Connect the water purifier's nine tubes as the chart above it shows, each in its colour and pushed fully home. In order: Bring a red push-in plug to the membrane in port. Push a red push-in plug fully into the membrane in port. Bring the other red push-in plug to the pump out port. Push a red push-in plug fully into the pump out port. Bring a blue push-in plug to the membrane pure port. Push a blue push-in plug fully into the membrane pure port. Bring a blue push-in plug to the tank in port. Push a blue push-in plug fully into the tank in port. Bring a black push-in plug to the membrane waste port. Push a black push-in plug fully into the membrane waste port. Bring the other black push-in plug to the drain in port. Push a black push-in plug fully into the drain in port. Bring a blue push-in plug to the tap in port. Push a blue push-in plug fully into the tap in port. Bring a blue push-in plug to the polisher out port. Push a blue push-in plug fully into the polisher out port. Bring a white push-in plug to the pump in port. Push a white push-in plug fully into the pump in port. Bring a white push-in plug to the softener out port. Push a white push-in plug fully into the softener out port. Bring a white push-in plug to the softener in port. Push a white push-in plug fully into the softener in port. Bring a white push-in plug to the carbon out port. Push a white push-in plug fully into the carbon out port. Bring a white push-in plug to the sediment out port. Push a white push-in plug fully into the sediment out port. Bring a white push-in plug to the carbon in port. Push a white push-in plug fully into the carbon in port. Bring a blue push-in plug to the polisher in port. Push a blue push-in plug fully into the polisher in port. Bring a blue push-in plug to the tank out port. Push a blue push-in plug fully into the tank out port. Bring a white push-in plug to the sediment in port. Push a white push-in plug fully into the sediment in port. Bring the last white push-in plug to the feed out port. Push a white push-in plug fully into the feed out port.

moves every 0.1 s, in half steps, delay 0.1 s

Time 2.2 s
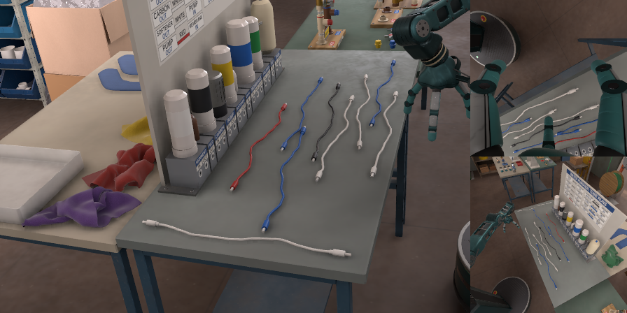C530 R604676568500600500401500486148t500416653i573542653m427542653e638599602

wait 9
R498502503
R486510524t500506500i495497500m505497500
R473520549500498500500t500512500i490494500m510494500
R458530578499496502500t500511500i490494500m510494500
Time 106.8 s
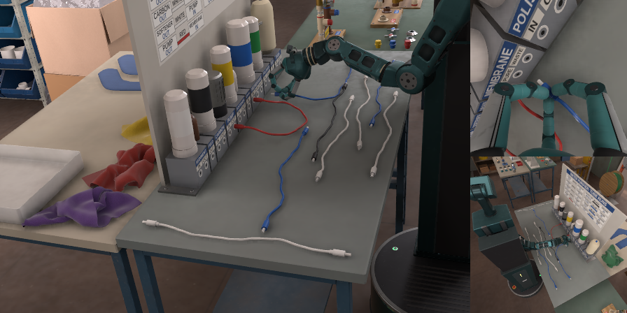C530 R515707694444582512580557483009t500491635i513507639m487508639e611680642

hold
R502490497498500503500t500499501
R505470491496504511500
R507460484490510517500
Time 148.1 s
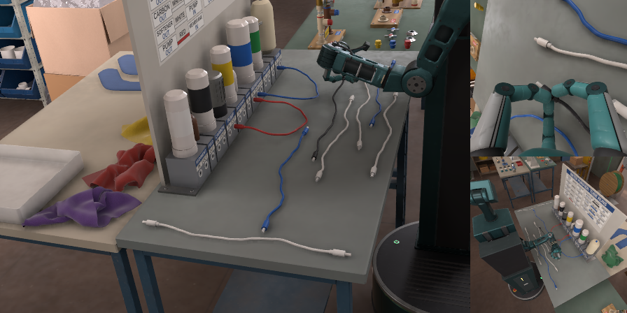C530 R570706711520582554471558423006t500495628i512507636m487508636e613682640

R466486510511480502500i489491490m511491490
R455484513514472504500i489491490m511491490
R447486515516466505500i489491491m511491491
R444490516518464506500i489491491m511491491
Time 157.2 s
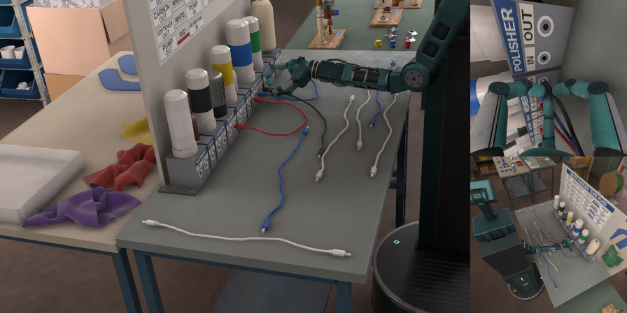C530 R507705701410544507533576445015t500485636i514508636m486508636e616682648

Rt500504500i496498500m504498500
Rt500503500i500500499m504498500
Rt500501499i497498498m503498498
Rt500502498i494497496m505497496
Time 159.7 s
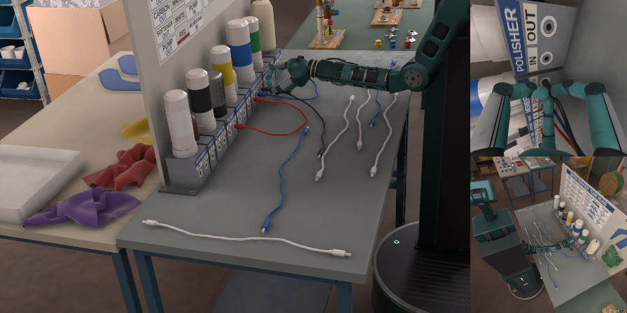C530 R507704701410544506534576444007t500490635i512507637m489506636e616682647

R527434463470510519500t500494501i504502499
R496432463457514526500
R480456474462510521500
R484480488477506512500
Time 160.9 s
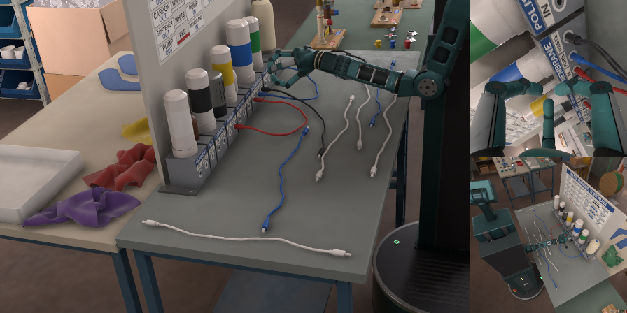C530 R507686689403523502510549413021t500481636i516509636m484509637e622685639

R478472466448508520500
R477472461438510521500
R478476459437512520500
R480480460437512520500
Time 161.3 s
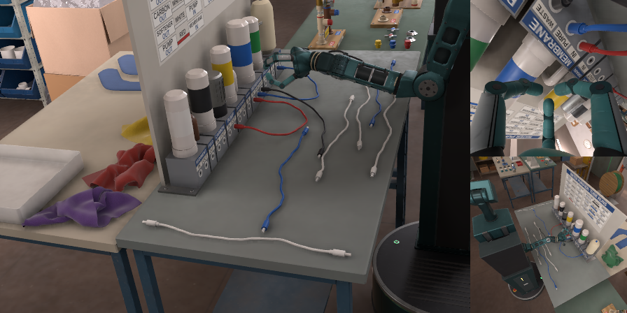C530 R504681684401512502501523403021t500481636i516509636m484509637e621685637

R482482459436510518500
R485486459436510518500
R487492455437510516500
R488496453435510515500
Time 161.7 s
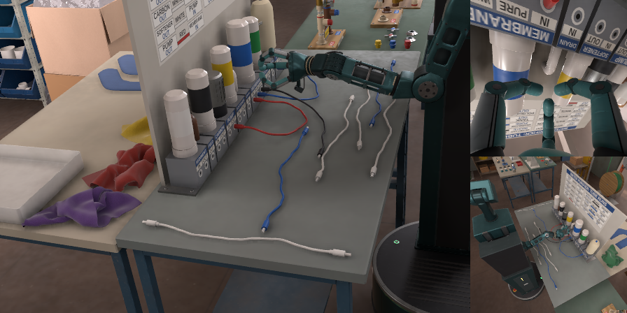C530 R500676675400498509492469405021t500481636i516509636m484509637e618684635

R491498453435508512500
R492502451435510512500
R492508451436510511500
R493512449436510511500
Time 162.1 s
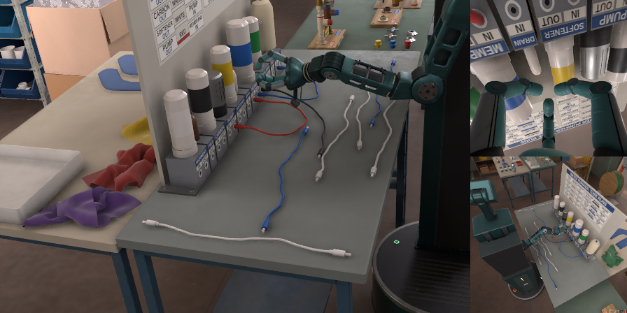C530 R498676665402494518491428431021t500481636i516509636m484509637e616684632

R495514446435510508500
R498520445434512505500
R499524446434514505500
R499526446435514503500
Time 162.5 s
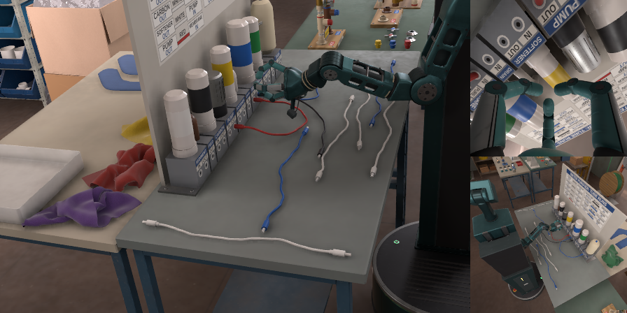C530 R497679654404499529493404474021t500481636i516509636m484509637e613683629

R501526447434514501500
R504528446435516496500
R508528447436516494500
R511528446435516492500
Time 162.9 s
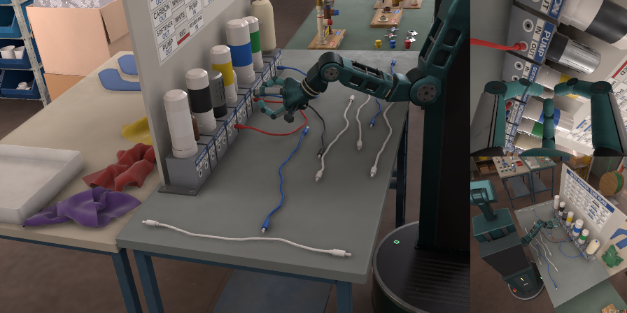C530 R497686643408515537494403523021t500481636i516509636m484509637e611682627

R513526447436516490500
R516522446435516487500
R518522446436516485500
R523518446437516481500
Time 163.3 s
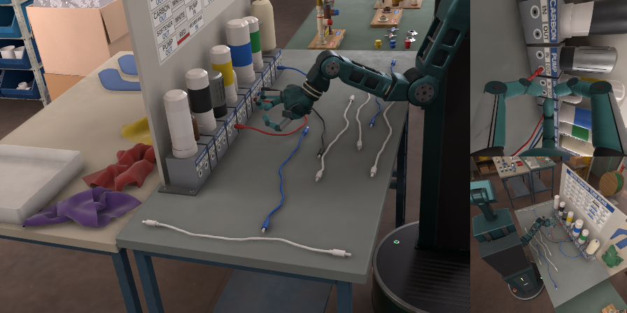C530 R500692631415539535493425566021t500481636i516509636m484509637e609681626

R527516446438516479500
R532514447440514476500
R535512449439514473500
R539508451441514470500
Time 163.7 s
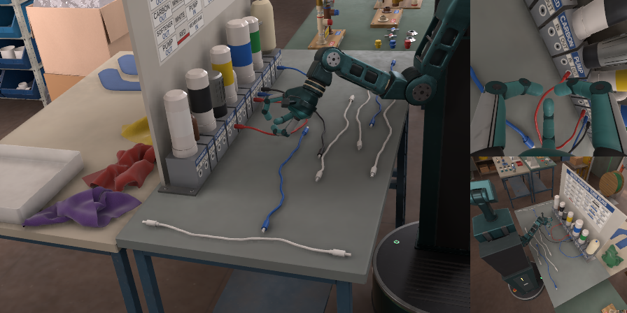C530 R506696619426564521494463593021t500481636i516509636m484509637e608681626

R542506453443512466500
R547506456444510465500
R552504459444510462500
R557506459445510460500
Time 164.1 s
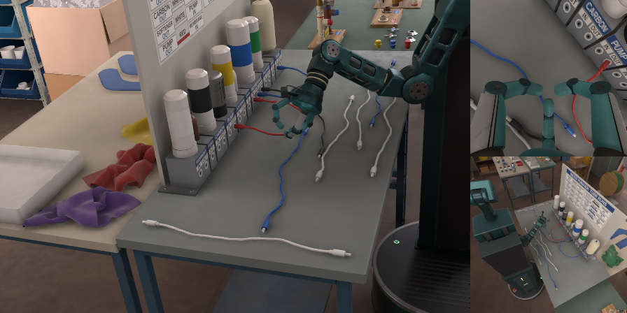C530 R516698608445583496500505600021t500481636i516509636m484509637e607680628

R559506460447508459500
R559508463447506459500
R555508465451506461500
R544508473460506469500
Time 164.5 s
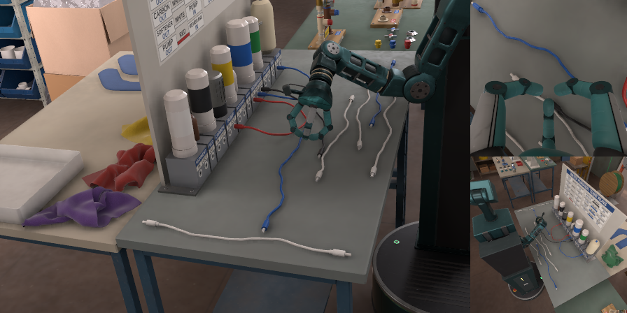C530 R529700598470588464513542590021t500481636i516509636m484509637e609682630

R530504481471504478500
R516502489486502489500
R505502496495500497500
R500500500
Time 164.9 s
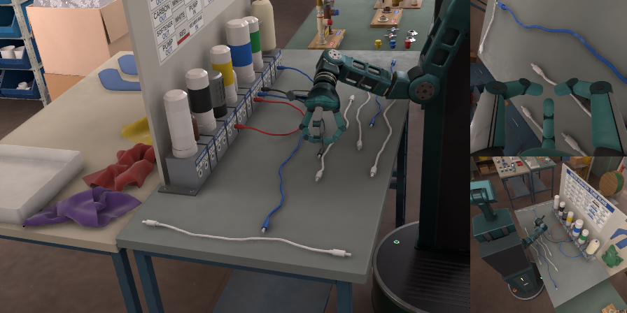C530 R536701593483582446525557578021t500481636i516509636m484509637e613683631

hold
hold
hold
B495500501
B481500504
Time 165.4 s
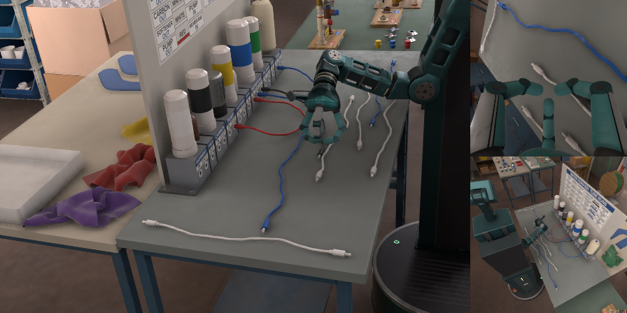C530 R536701593483582445524558578021t500481636i516509636m484509637e613683631

B466500508
B456499512
B456499512
B466499509
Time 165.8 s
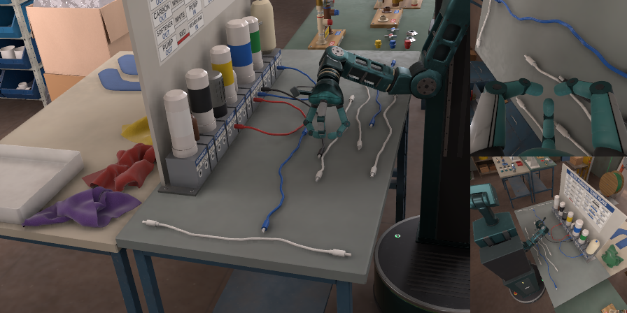C530 R541701602484582445523557579021t500481636i516509636m484509637e618683642

B483500504
hold
hold
hold
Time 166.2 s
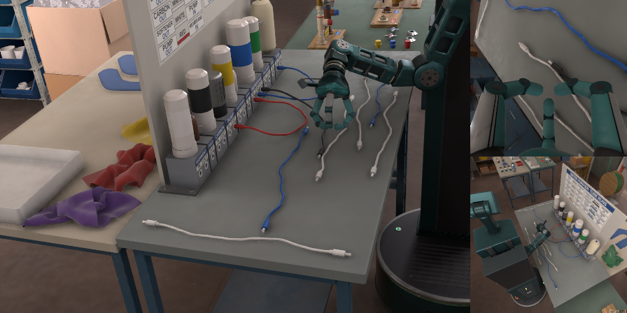C530 R546700610485582444521558579021t500481636i516509636m484509637e621683650

hold
hold
hold
hold
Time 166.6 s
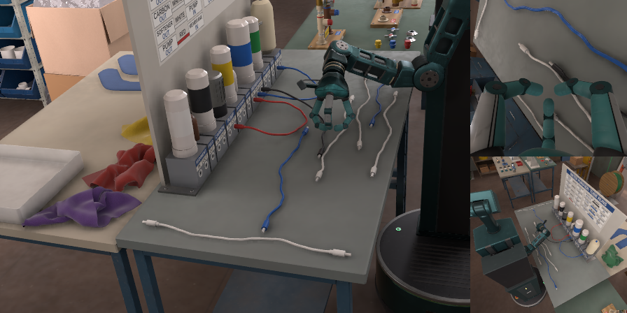C530 R545700610485582444522558579021t500481636i516509636m484509637e621683650

R485514486500502500500
R473526479500504500500
R469538477500506500500
R470544480500506500500
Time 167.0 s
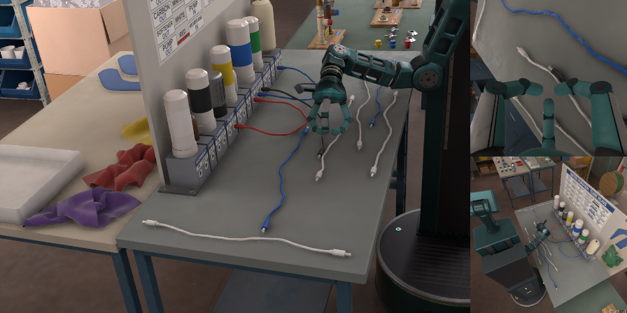C530 R542703607484582445523558579021t500481636i516509636m484509637e619683649

R477542484502504501500
R487536490502504501500
R496530495
R498526499
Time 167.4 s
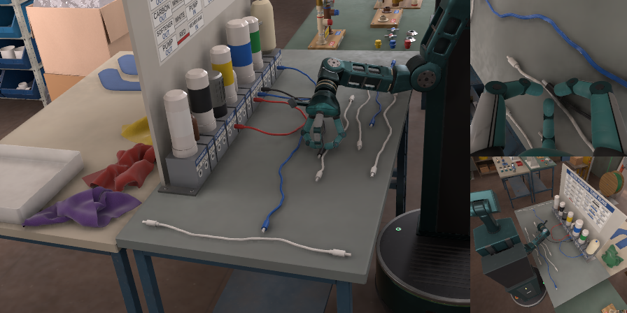C530 R537712604482582446526557578021t500481636i516509636m484509637e618682648

R500516500
hold
hold
Rm497502503
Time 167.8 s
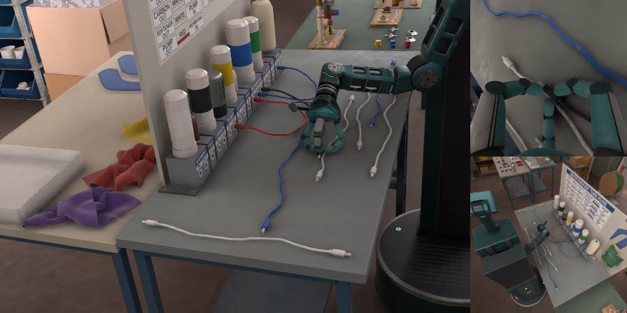C530 R537714604481582446525557578020t500481636i516509636m485508634e618682648

Rt500503500i498499500m500500503
Rt500505500i496498500m502499502
Rt500505500
Rt500502500i500500501m498501502
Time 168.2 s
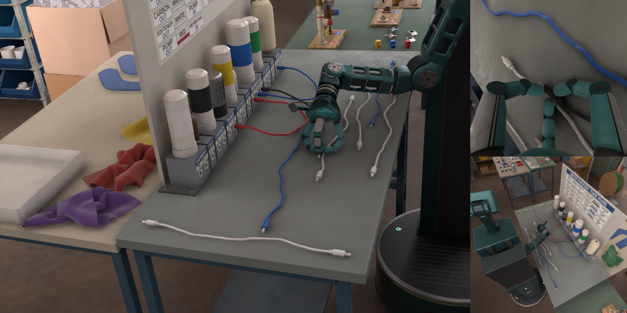C530 R537714604481582446526557578016t500484636i515509636m486508634e618682648

R498510499t500504497i492496495m506497497
Rt500511491i483490486m515491489
Rt500517486i476486477m522487481
Rt500514490
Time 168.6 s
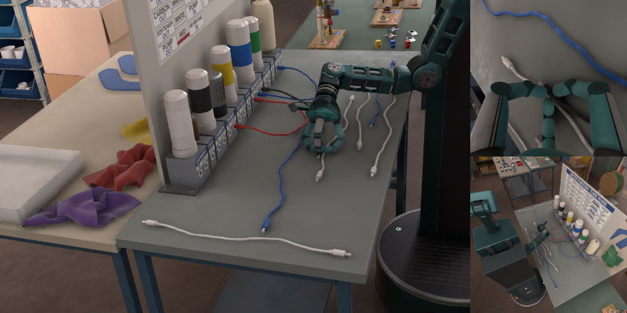C530 R537714604481582446526557578012t500490633i514508636m487508634e618682648

R498506499t500507497i475486477m523487481
R498490499t500500504i476486479m522487483
R498480499t500485513i496498500m502499503
Rm502499502
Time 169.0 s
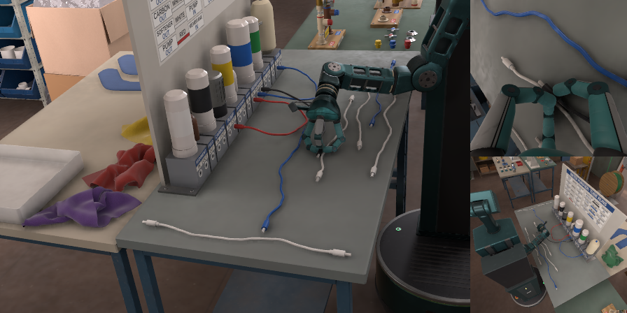C530 R537714604481582446526557578006t500503624i515508637m488507634e618682648

Ri494497498m502499501
Rt500495503i494497497
Rm504498498
R500498500i494497496m505497497
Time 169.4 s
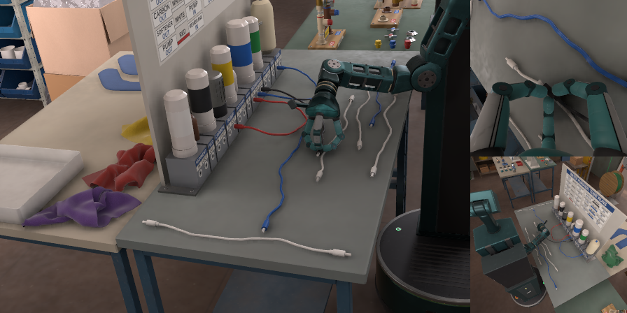C530 R537712604482582446526557578012t500488637i513508639m487508639e618682648

R501494503
R502484504i493496495m506497496
R502470501m506496495
R500468500i492496494m507496495
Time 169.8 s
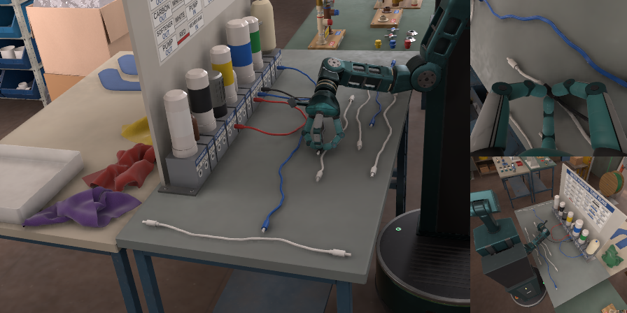C530 R537710604482582446526557578012t500487637i513507639m487508639e618682648

R500480500m507496494
Rt500501499i492495493m508495494
Ri491495493m509495493
hold
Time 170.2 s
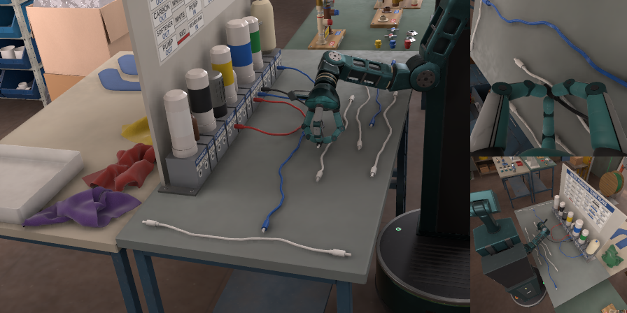C530 R537706604482582446526557578012t500488637i513507638m486508639e617682648

Ri491495492m510494492
Ri490494492
hold
Ri489494491m511494491
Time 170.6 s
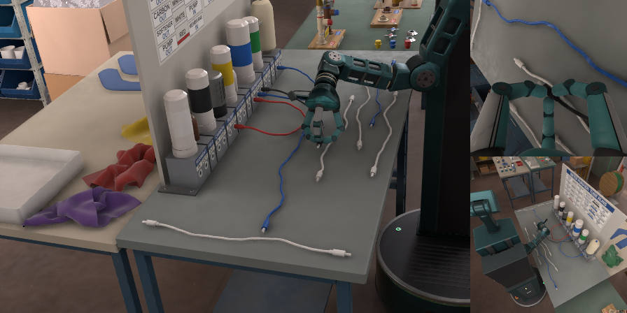C530 R537706604482582446526557578012t500488636i513507638m486508638e617682648

Rm512493491
R493494508496506502500m512493490
R484488519495516504500i488493490
R475486530493526508500t500500501m513492489
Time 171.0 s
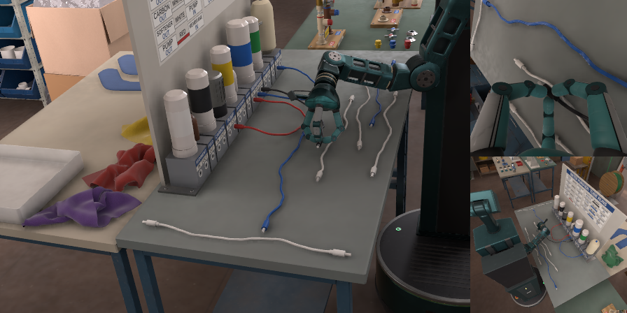C530 R537705605480581445527558577012t500488636i513507638m486508638e617682648

R469484537491532511500
R468488542490534513500i487493489m514492488
R467492543492536514500m515492488
R468496542495536513500i486492488m515491487
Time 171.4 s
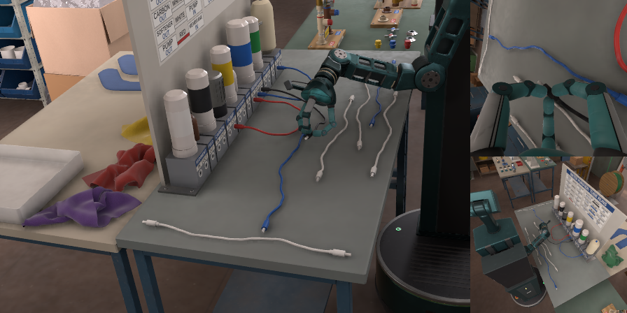C530 R530702612463576447538565566012t500488637i513507638m486508638e622684650

R467498543495536513500
R470498543494536515500m516491486
R470498543494536515500t500499500i485492487
R471498541495536516500m517490485
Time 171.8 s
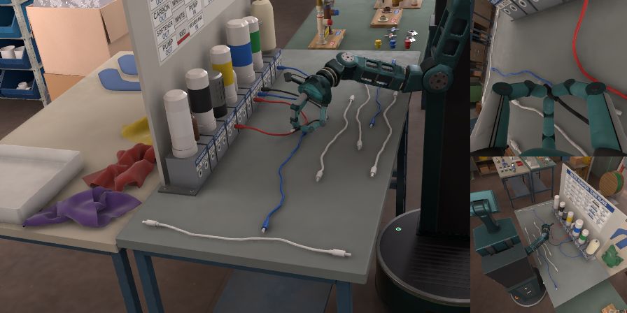C530 R523701622443569455547572552012t500488637i513507638m486508638e628685650

R472496539495536516500i485491487
R474496536497536517500i484491486m518490484
R474496536497534517500
R478498538497536517500t500501500i484491486m518490484
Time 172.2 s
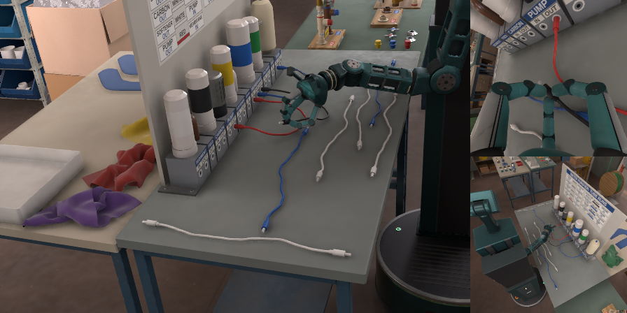C530 R517700630428562468550578538012t500487637i513507638m487508638e633686649

R479496539500536516500
R481496540503538511500m518489483
R481496540505538508500i483490485
R486498531505530503500m519489483
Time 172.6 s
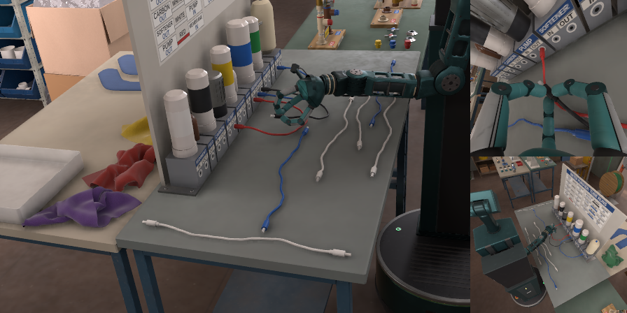C530 R511700640415552491549584522012t500487637i513507637m487507638e635687648

R492498521504520500500t500502500m519489483
R495494516503514502500i482490484m520489482
R496496514503512499500
R496500514504512498500m520488481
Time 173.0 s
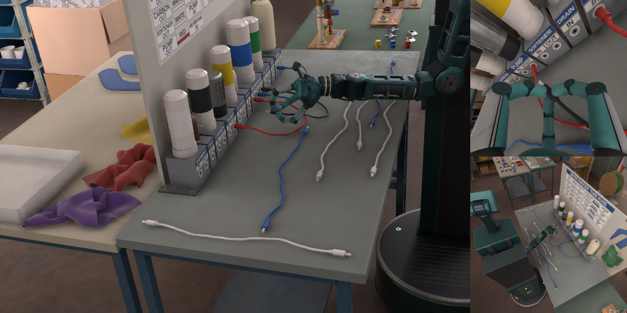C530 R509699645414550507551585516012t500487637i513507637m487507638e634686647

R495500516505516496500t500502499i482489483
R495496527508524491500m521488480
R495496539511530486500i481489483
R495498544516530481500t500503499
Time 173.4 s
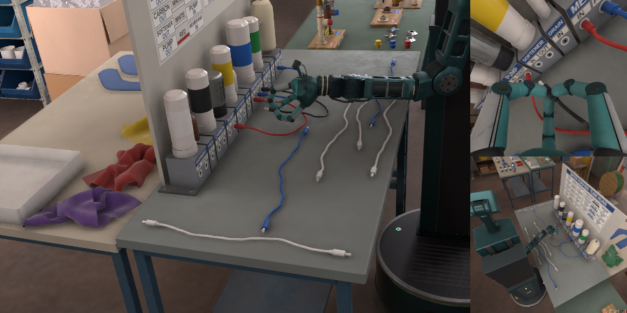C530 R508699650417552520555583512011t500487637i513507637m487507637e631686646

R497502545517528480500i481489482m521488479
R498506543518526478500i480489482
R492516544519524476500m522487479
R476528544518518478500i480488481
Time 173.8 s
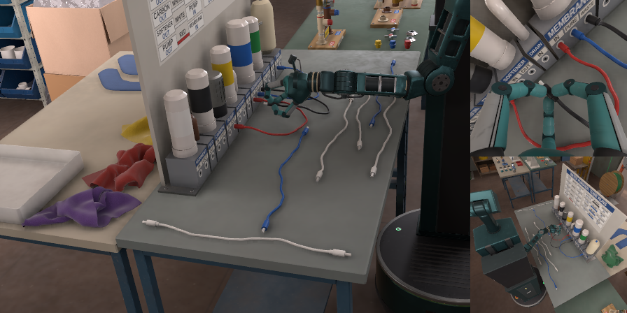C530 R508699660432560542569572509011t500487637i513507637m487507637e624684645

R464534541514514485500m522487478
R461530530508508491500
R467520520i479488480
R483510509m523487477
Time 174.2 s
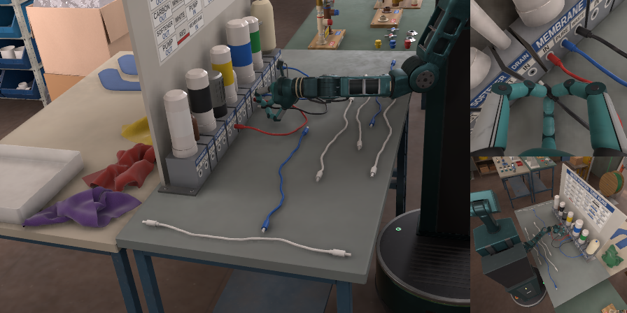C530 R502706669445562555578563508011t500487637i513507637m487507637e613680644

hold
R501498498i478487479
Rm524486476
Rt500503499
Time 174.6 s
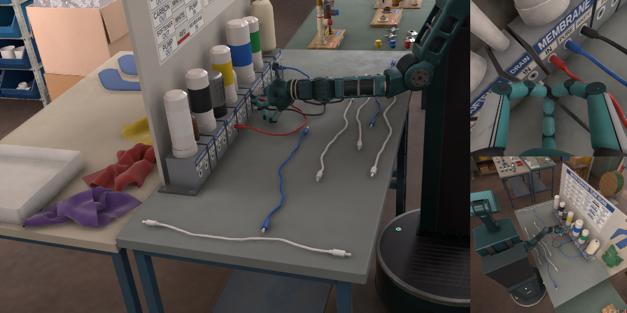C530 R500707670445562555578562508011t500487637i513507637m487507637e611679645

R495498501i478487478
R486492503502500501500t500504498i477487478
R481488505501502503500m524486475
R486494503i477487477
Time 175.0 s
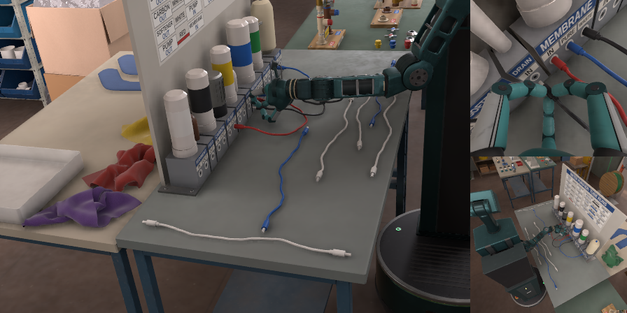C530 R498706670444562556578563508011t500487637i513507637m487507637e610678645

R492498502
R496500502i476486477
R496498502i476486476
R495498501
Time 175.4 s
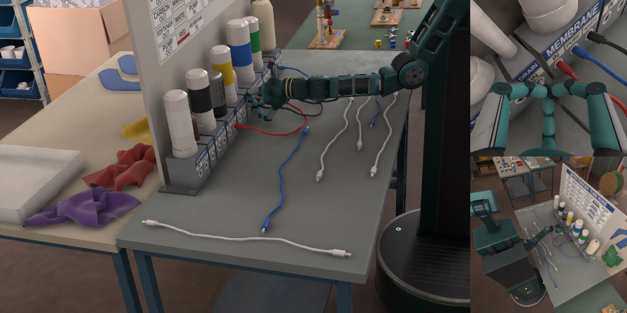C530 R496705671445561556577563507010t500488636i513507637m488507637e607677645

R495500501t500503500
hold
hold
R499498502503496507500
